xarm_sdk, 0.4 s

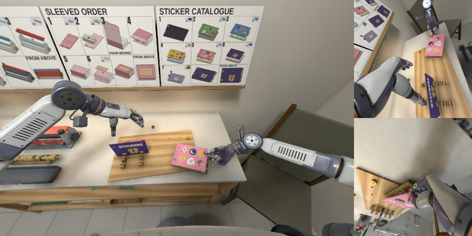R 419 -168 60, 10 98 -18, -11 -17 -98, 0, tips 14 40 125, 25 51 125, 5 54 125, -10 43 56, -22 42 51. L 457 189 233, 0 0 -100, -41 91 0, 96, tips 15 12 123, 21 -106 124, 4 -106 125, -13 -107 122, -28 -104 102. Base. Head -3 45. Camera 131 -4 622, 70 -3 -71, -4 -100 0
right.set_servo_cartesian([419.1, -167.9, 60.4, -100.3, 5.2, -6.8])
right.set_gripper_position(0)
right.move_thumb(14.5, 39.9, 124.6)
right.move_index(25.0, 50.9, 125.3)
right.move_middle(5.3, 54.0, 125.2)
right.move_ring(-10.0, 43.2, 55.7)
right.move_little(-22.0, 42.2, 50.8)
left.set_servo_cartesian([456.9, 189.5, 232.9, -179.9, -0.1, -155.5])
left.set_gripper_position(850)
left.move_thumb(15.0, 12.0, 123.1)
left.move_index(21.1, -105.7, 124.2)
left.move_middle(4.0, -106.2, 125.3)
left.move_ring(-12.6, -106.9, 121.5)
left.move_little(-28.2, -104.4, 102.2)
base.move(0.0, 0.0, 0.0)
head.move(-2.5, 45.5)

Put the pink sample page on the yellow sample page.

right.set_servo_cartesian([423.9, -167.7, 53.9, -100.3, 5.2, -6.8])
right.move_thumb(17.1, 61.5, 115.5)
right.move_index(20.8, 40.2, 121.0)
right.move_middle(5.1, 44.7, 120.4)
right.move_ring(-10.1, 43.5, 55.5)
right.move_little(-21.7, 42.2, 51.0)
left.set_servo_cartesian([457.2, 189.7, 233.0, -180.0, -0.1, -155.5])
base.move(0.0, 0.1, 0.0)
